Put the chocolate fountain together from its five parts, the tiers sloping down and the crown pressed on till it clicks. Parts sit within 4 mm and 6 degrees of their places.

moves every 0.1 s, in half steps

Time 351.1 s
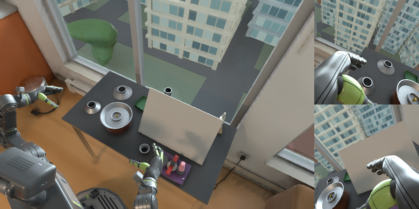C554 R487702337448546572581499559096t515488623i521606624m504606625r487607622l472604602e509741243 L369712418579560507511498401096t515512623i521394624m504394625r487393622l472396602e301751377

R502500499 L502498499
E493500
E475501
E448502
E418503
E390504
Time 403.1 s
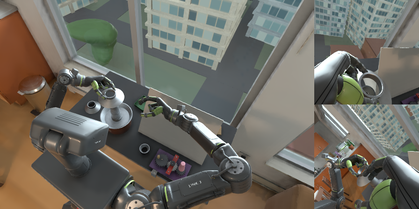C554 R484690385402517489488496599050t515514624i524580625m506579625r490540566l479539560e561659302 L438704420567557452442500418037t514491625i515423625m506455563r490457556l478458551e355732385

L501522483500504500500
L500518494
L499510498
hold
hold
L501498497
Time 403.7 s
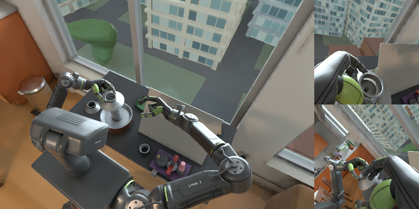C554 R484690385402517489488496599050t515514624i524580625m506579625r490540566l479539560e561659302 L438708418566557452441500419037t514491625i515423625m506455563r490457556l478458551e355735382

L501500497
L502510499
L502522499
L502534499497500499500
L502542499
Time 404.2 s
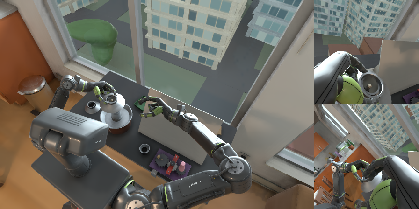C554 R484690385402517489488496599050t515514624i524580625m506579625r490540566l479539560e561659302 L438714419567556451441499419037t514491625i515423625m506455563r490457556l478458551e356737379

L502542499
L501538497499500498500
L501530497
L502522499
L502516499
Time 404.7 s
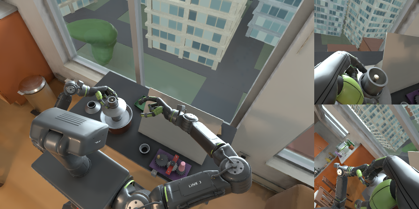C554 R484690385402517489488496599050t515514624i524580625m506579625r490540566l479539560e561659302 L439723419567555451441499419037t514491625i515423625m506455563r490457556l478458551e357741373

L499514498
L499512498
L499510498
Lt502488499
L499500498
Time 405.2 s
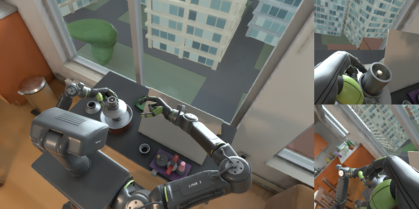C554 R484690385402517489488496599050t515514624i524580625m506579625r490540566l479539560e561659302 L439726419567555451441499419037t514491625i515423625m506455563r490457556l478458551e357742371

hold
hold
L501510497
L501526497
L499536498
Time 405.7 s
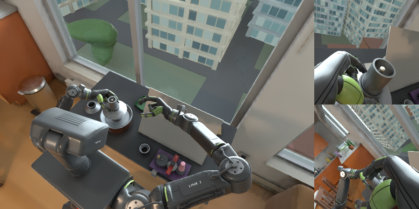C554 R484690385402517489488496599050t515514624i524580625m506579625r490540566l479539560e561659302 L439729419567555451441499419037t515491624i515423625m506455563r490457556l478458551e357743369

L499536498
L499530498
L499524498
hold
hold
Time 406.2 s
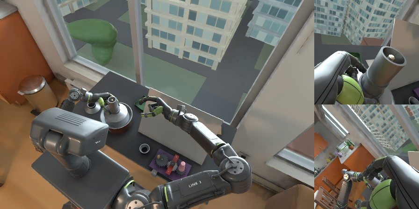C554 R484690385402517489488496599050t515514624i524580625m506579625r490540566l479539560e561659302 L439737419567555451441499419037t515491624i515423625m506455563r490457556l478458551e358745365

L501498497
hold
Lt500491500i501509499
Lt500497500i500503500
Lt500501500i500499500
L501496497t500503500i500497500
L497494499t500505500i500495500
L487486506t500515500i500480500m500501505r500502503l500502504
L475478515t500511500i500483500m500502507r500503504l500501503e496492514
L462472524501498502500t500504500m500502508r500501505l501502506
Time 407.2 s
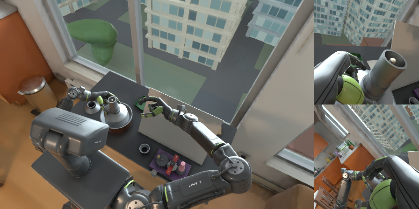C554 R484690385402517489488496599050t515514624i524580625m506579625r490540566l479539560e561659302 L436734421567555451441499419060t515506625i514406626m506457567r490459559l478459553e357744367

L451474529501494502500m500500506r500501503
L434492535503488501500m500499504l500500503
L421514540501482502500r500500502l500500502
L414526540501478504500r500500502l500500502
L414532538503476503500m500500501r500500502
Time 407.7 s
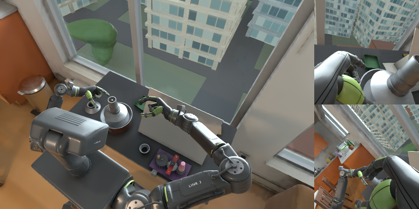C554 R483690385402517489488496599050t515514624i524580625m506579625r490540566l479539560e561659302 L418735432572557460452499412058t515503625i515403625m506456574r490459563l478460558e351741365

L415538537503476503500r500500502
L417540537501476504500r500500502
L421538535501478504500r500500502l501501501
L428536531501480504500
L436536528501482504500
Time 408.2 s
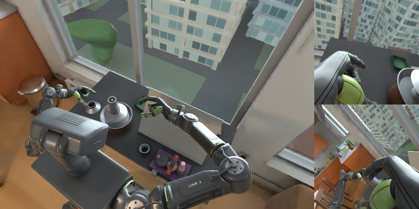C554 R483690385402517489488496599050t515514624i524580625m506579625r490540566l479539560e561659302 L396746443577559477472499404058t515503625i515403625m506456574r490460566l479461560e349741359

L445532525501484504500
L454528520501486504500
L463526517501488504500
L475524513501490502500
L486520509503492501500
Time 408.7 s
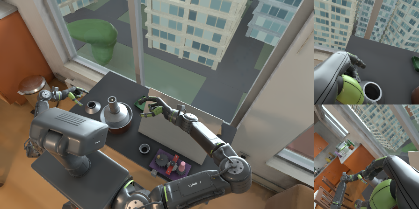C554 R483690385402517489488496599050t515514624i524580625m506579625r490540566l479539560e561659302 L385754448578561486483499401058t515503625i515403625m506456574r490460566l479461560e349742358

L494512502503494501500
L499502498
hold
hold
hold
L508510497t500497499i500505500
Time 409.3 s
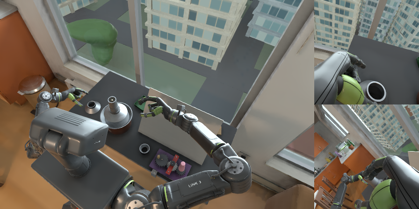C554 R483690385402517489488496599050t515514624i524580625m506579625r490540566l479539560e561659302 L383756450578562490487500401058t515503625i515403625m506456574r490460566l479461560e350742357

L515522495
L521530493t500497500i500505500
L523532494t500495500i500505500
L521530495t500494500i500505500
L517526494498502501500t500496500i500505500
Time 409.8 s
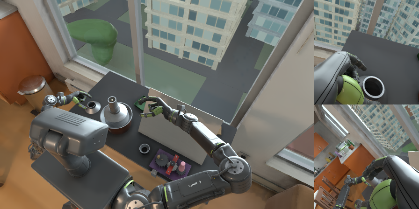C554 R483690385402517489488496599050t515514624i524580625m506579625r490540566l479539560e561659302 L388763449578562490487500401049t515498624i515411625m506456574r490460566l479461560e353745355

L515520495t500496500i500505500
L511514496500500500500t500495500i500505500
L506506498i500505500
Lt500496500i500505500
L501498497t500496500i500505500
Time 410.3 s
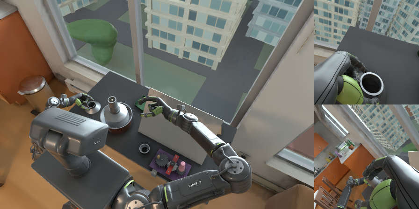C554 R483690385402517489488496599050t515514624i524580625m506579625r490540566l479539560e561659302 L391768448578562489486499401038t515490624i515419625m506456574r490460566l479461560e355746355

Lt500496500i500505500
Lt500496500i500505500
Lt500501500i500501500
Lt501496500i501504500m500500499l500500499
Lt501491499i501508499m500500497r500500497l500500498
Lt501488499i501511498l501500497
Lm500500497r500500497
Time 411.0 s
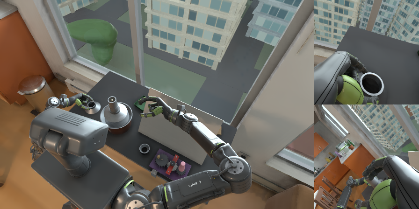C554 R483690385402517489488496599050t515514624i524580625m506579625r490540566l479539560e561659302 L391768448578562489486499401032t515487624i515423625m506456572r490460564l479461559e355746355

Lt500487499i501513498m500500497r500500497l501499497
Lm500500497r500500497
Lm500500497r500500497l500500498
L499494498m500500497r500500497l500500498
L501480497
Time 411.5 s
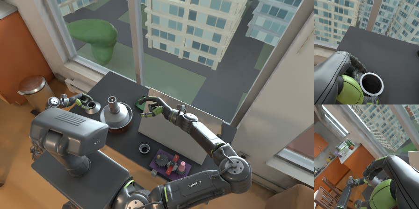C554 R483690385402517489488496599050t515514624i524580625m506579625r490540566l479539560e561659302 L391768448578562489486499401032t515487624i515424625m506456567r490460560l479461554e355746355

L503462497500504500500m500500497r500499497l500499498
L507444496500508500500
L512430492500510500500
L521416487500512500500t502487499m500499498r499499499l500499499
L530408481500514500500
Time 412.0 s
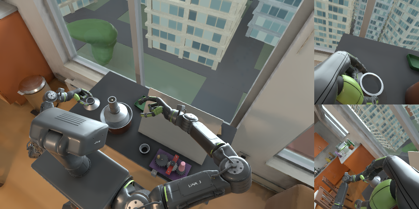C554 R483690385402517489488496599050t515514624i524580625m506579625r490540566l479539560e561659302 L393753447577562483479499402032t514487624i515424625m506456564r490459557l479460552e351743358

L537402477500514500500
L540402476502516499500r500498499l500499499
L544406474501516497500
L547406471499516498500e493480541
L550410468500516500500
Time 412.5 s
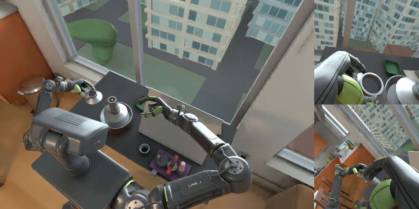C554 R483690385402517489488496599050t515514624i524580625m506579625r490540566l479539560e561660302 L404728440574562473466500406032t515487625i515424625m506455563r490457556l478458551e346737366

L554412467500516500500
L555416464499516498500
L559420461499516498500
L562426460499516498500
L564436459500514500500
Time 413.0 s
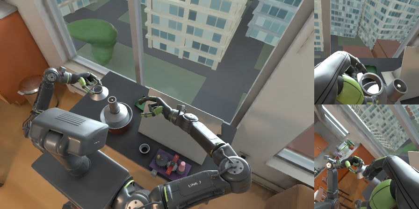C554 R483690386402517489488496599050t515514624i524580625m506579625r490540566l479539560e561660302 L418708431569562463453499412032t515487625i515424625m506455563r490457556l478458551e345728379

L564454459500512500500
L562472460499512498500t500488498
L557494464501512497500
L547512469501508497500
L533524478499506498500
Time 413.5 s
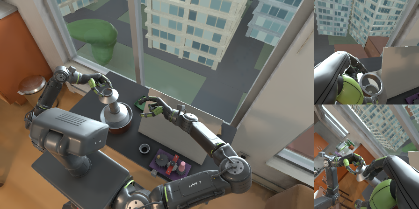C554 R484690385402517489488496599050t515514624i524580625m506579625r490540566l479539560e561660302 L434701421565562455443500418032t515487624i515424625m506455563r490457556l478458551e347724386

L520528485500504500500
L508526493
L501522496
L499510498
hold
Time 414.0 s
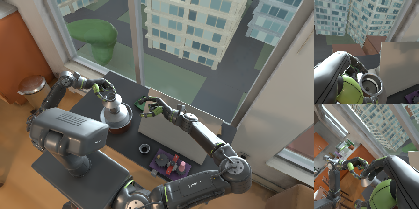C554 R483690385402517489488496599050t515514624i524580625m506579625r490540566l479539560e561660302 L438708419564561454441499419032t514487624i515424625m506455563r490457556l478458551e348727383

L501498497
hold
hold
L501504497499500498500
L501510497497500497500
L501512497
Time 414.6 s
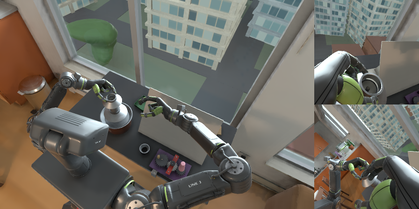C554 R484690385402517489488496599050t515514624i524580625m506579625r490540566l479539560e561660302 L438709419564560453442499419032t514487624i515424625m506455563r490457556l478458551e348729382

L499510498
L499510498
L501510497
L501506497
hold
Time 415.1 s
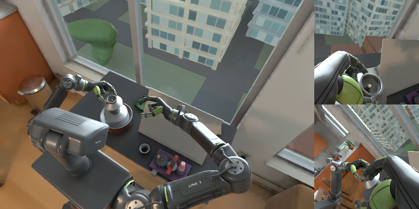C554 R483690385402517489488496599050t515514624i524580625m506579625r490540566l479539560e561660302 L438712419565560453441499419032t514487624i515424625m506455563r490457556l478458551e348730380

hold
L499508498
L499518496
L499528496
L501532497
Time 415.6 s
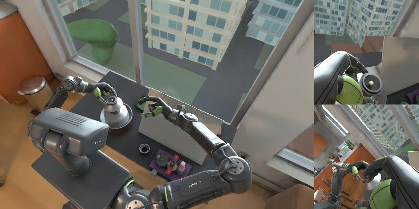C554 R484690385402517489488496599050t515514624i524580625m506579625r490540566l479539560e561660302 L438716419565560453442499419032t514487624i515424625m506455563r490457556l478458551e348732378

L501532497
L499528498
L499522498
L501514497
L501506497
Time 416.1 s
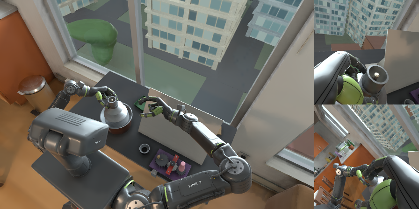C554 R483690385402517489488496599050t515514624i524580625m506579625r490540566l479539560e561660302 L438723419565560453441499419032t514487624i515424625m506455563r490457556l478458551e349735374

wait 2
Lt501494500i501506500
L499498496t499500500i499500500
L499496496t500502500i500498500
L499494498t500504500i500496500
L489484506t500510500i500489500m500501503r500501502l500501501
L477474514t500517500i500480500m500500506r500504504l501503503
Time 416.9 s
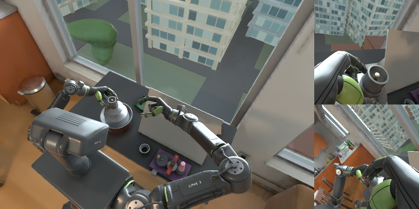C554 R484690385402517489488496599050t515514624i524580625m506579625r490540566l479539560e561660302 L437723419565560453441499419040t515492624i515418626m506456563r490457556l478458551e349735374

L475460519t500512500i500484500m500500506r500501505l500501504
L485446518503500501500m500500506r500501503l500501503
L517430507504498505500m500501505r500499505l500499504
L551422493504496507500m500501504l501501504e511450570
L575430479507494508500m500500503l501501504e523450573
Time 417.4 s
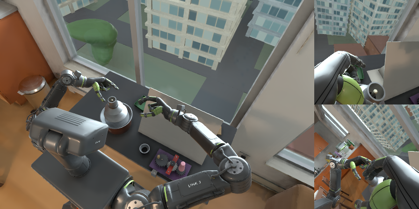C554 R483690386402517489488496599050t515514624i524580625m506579625r490540566l479539560e561660302 L439708423563563455443499418059t515504624i515402626m506457573r490459563l478460557e348725386

L590448467507494508500r500500502e537456572
R501498496 L595474457504494507500e553476562
L597498450504496507500r500501501e568498551
L593522445506496504500r500501501e575518534
L584538442506496504500e573530517
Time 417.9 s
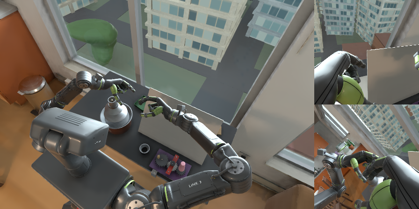C554 R484690385402517489488496599050t515514624i524580625m506579625r490540566l479539560e561659302 L464704412560570461447499415060t515504624i515402626m506456574r490459566l479461559e363720401

L574550439504496505500
L566560439503498503500
L555570439503498503500
L545576440503498503500
L534580440503498503500
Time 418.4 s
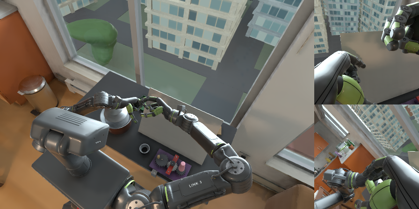C554 R484690385402517489488496599050t515514624i524580625m506579625r490540566l479539560e562659302 L481722397558573465449500414060t515504624i515402626m506456574r490460566l479461559e378732398

L522584442503498503500
L509584446
L497582448501498502500
L485572456
L479562463
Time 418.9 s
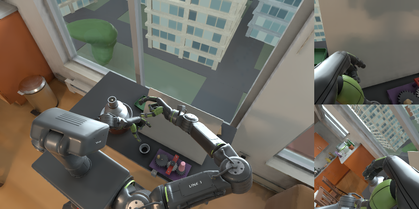C554 R484690385402517489488496599050t515514624i524580625m506579625r490540566l479539560e562659302 L483744383557575467450499413060t515504624i515402626m506456574r490460566l479461559e374744383

L473554469e452504464
L470546474
L474536479
L478526484
L487514492
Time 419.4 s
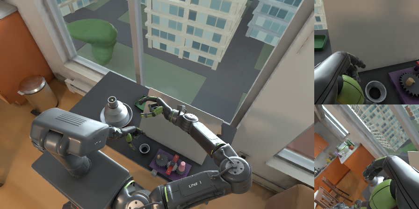C554 R484690385402517489488496599050t515514624i524580625m506579625r490540566l479539560e561660302 L476756377557575467450500413060t515504624i515402626m506456574r490460566l479461559e363744374

L495504498
hold
hold
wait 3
L498498501
hold
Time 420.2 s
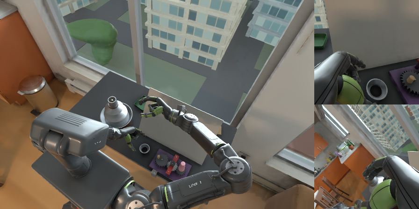C554 R484690385402517489488496599050t515514624i524580625m506579625r490540566l479539560e561660302 L475757377557575467450500413060t515504624i515402626m506456574r490460566l479461559e362744374

hold
hold
L506512498t500494500i500504500
L511528496
L514538491502498499500i500504500
L515540489t500495500i500504500
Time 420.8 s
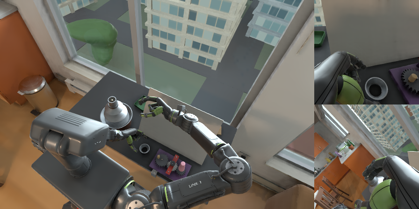C554 R484690385402517489488496599050t515514624i524580625m506579625r490540566l479539560e561660302 L477762376557575467450500413052t515498624i515406626m506456574r490460566l479461559e363745371

L513536489t500495500i500504500
L512532492501500502500t500495500i500504500
L510524492t500495500i500503500
L507518496t500495500i500504500
L503510497t500496500i500504500
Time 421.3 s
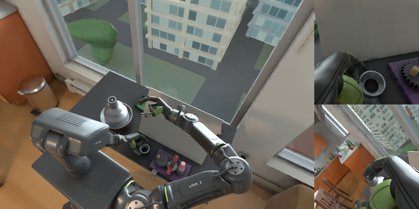C554 R484690385402517489488496599050t515514624i524580625m506579625r490540566l479539560e561660302 L481771374557576468451500413042t515491624i515412626m506456574r490460566l479461559e365748367

Lt500496500i500504500
Lt500496500i500504500
Li500504500
Lt500497500i500504500
Lt500497500i500504500
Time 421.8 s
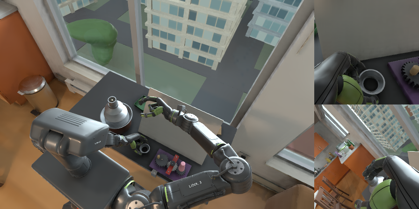C554 R484690385402517489488496599050t515514624i524580625m506579625r490540566l479539560e561660302 L481771374557576468451500413033t514486624i515419626m506456574r490460566l479461559e366749367

Lt500497500i500505500
Lt501498500i501503500
Lt501493499i501507499m500500497r500500498l500500498
Lt501489499i501511499r500500497l501500497
Lm500500497
Lt501487499i501512499m500500497r500500497l501499497
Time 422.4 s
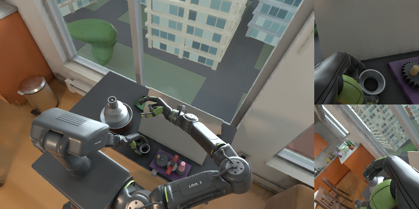C554 R484690385402517489488496599050t515514624i524580625m506579625r490540566l479539560e561660302 L481771374557576468451500413032t515485624i515421626m506456571r490460563l479461557e366749367

Lm500500497r500500497
L498494501m500500497l500500498
L498482505m500500497r500500497l500500498e501494515
L498466511e503490527
L497450522m500500497r500499497l500499498
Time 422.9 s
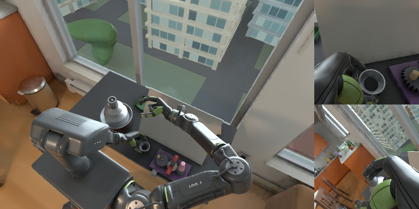C554 R484690385402517489488496599050t515514624i524580625m506579625r490540566l479539560e561659302 L481766376557576468451500413031t515485625i515420626m506456567r490460559l479460553e366747370

L493436536500502500500
L490422544500504500500m500500497l500499498
L488412544500504500500m500499498r499499498
L486404545500504500500
L483402544500504500500
